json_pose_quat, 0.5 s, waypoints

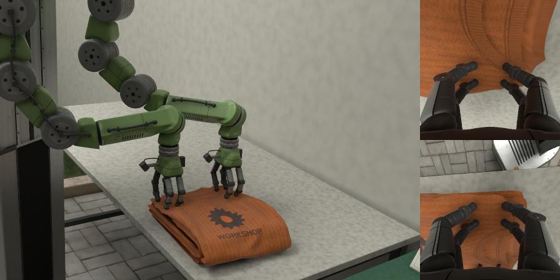R 372 103 77, 5 -2 -100, -84 54 -5, 43, tips 19 -30 146, 18 29 147, -18 29 147, -18 -29 146. L 489 275 77, 5 -3 -100, -84 54 -5, 43, tips 18 29 147, 18 -30 147, -18 -30 146, -18 29 147. Base. Camera 1046 -1095 775, -39 85 -34, 89 44 8
{"right": {"position": [0.372, 0.103, 0.077], "rotation": [0.016, -0.481, 0.876, -0.020], "gripper": 0.043, "thumb": [0.019, -0.030, 0.146], "index": [0.018, 0.029, 0.147], "middle": [-0.018, 0.029, 0.147], "ring": [-0.018, -0.029, 0.146]}, "left": {"position": [0.489, 0.275, 0.077], "rotation": [0.015, -0.481, 0.876, -0.023], "gripper": 0.043, "thumb": [0.018, 0.029, 0.147], "index": [0.018, -0.030, 0.147], "middle": [-0.018, -0.030, 0.146], "ring": [-0.018, 0.029, 0.147]}, "base": [0.000, 0.000, 0.000]}

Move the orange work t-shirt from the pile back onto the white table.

{"right": {"position": [0.366, 0.104, 0.073], "rotation": [0.003, -0.481, 0.877, 0.000], "gripper": 0.044, "thumb": [0.019, -0.027, 0.146], "index": [0.018, 0.027, 0.146], "middle": [-0.018, 0.026, 0.146], "ring": [-0.018, -0.026, 0.146]}, "left": {"position": [0.482, 0.279, 0.073], "rotation": [0.003, -0.481, 0.877, -0.001], "gripper": 0.048, "thumb": [0.019, 0.035, 0.147], "index": [0.018, -0.030, 0.146], "ring": [-0.018, 0.032, 0.147]}}
